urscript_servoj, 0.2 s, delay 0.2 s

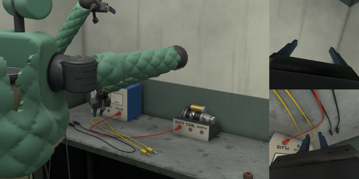R joints 91 31 -117 107 -119 42 -136, 768 -1 91, 33 33 -88, -72 69 0, 30. L joints 69 7 -36 109 5 -103 37, 848 -18 674, 95 -2 -32, 2 100 0, 110. Torso joints 819. Base. Camera -1236 -912 867, 91 31 -28, 32 -95 0
servoj([1.5960, 0.5479, -2.0484, 1.8659, -2.0808, 0.7319, -2.3690]) # right
rq_move(187) # right
servoj([1.2120, 0.1211, -0.6284, 1.9109, 0.0863, -1.7898, 0.6495]) # left
rq_move(0) # left
set_torso([0.819])
set_base([0.000, 0.000, 0.0000])

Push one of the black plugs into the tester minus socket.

servoj([1.5813, 0.3881, -2.0474, 1.7543, -1.9377, 0.6711, -2.5917]) # right
servoj([1.2019, 0.1231, -0.6340, 1.9172, 0.0807, -1.7857, 0.6534]) # left
set_torso([0.826])
set_base([0.000, 0.000, 0.0002])
